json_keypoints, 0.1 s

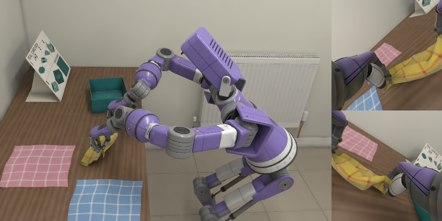R 602 -110 94, 6 -2 -100, 96 -27 6, 0, tips 18 49 119, 21 63 125, 4 58 125, -12 56 122. L 663 73 93, 6 -1 -100, -97 23 -6, 0, tips 16 -34 124, 21 -47 125, 5 -46 125, -13 -47 122. Base. Camera 551 1277 1051, -11 -84 -54, -99 10 6
{"right": {"points": [595.7, -107.8, 213.7, 592.8, -107.0, 93.3, 612.0, -112.5, 94.5], "thumb": [18.4, 48.7, 119.0], "index": [21.3, 63.2, 125.3], "middle": [3.8, 58.5, 124.7], "ring": [-12.2, 56.0, 121.8]}, "left": {"points": [656.2, 73.9, 212.7, 653.4, 75.3, 92.3, 672.8, 70.6, 93.5], "thumb": [16.3, -33.9, 124.0], "index": [20.9, -47.4, 124.7], "middle": [4.9, -46.3, 124.8], "ring": [-12.6, -47.3, 122.0]}, "base": [0.0, 0.0, 0.000]}

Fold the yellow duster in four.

{"right": {"points": [597.2, -108.6, 236.5, 597.2, -108.6, 116.1, 616.7, -113.0, 117.8], "thumb": [18.4, 64.6, 110.9], "index": [20.4, 45.2, 118.6], "middle": [4.4, 49.9, 120.8], "ring": [-12.3, 55.9, 121.8]}, "left": {"points": [647.3, 75.1, 235.6, 646.8, 76.6, 115.2, 666.3, 72.8, 116.7], "thumb": [19.2, -66.8, 109.0], "index": [18.7, -28.7, 115.6], "middle": [5.0, -37.2, 119.5], "ring": [-12.5, -48.0, 121.9]}, "base": [0.1, -0.1, 0.000]}
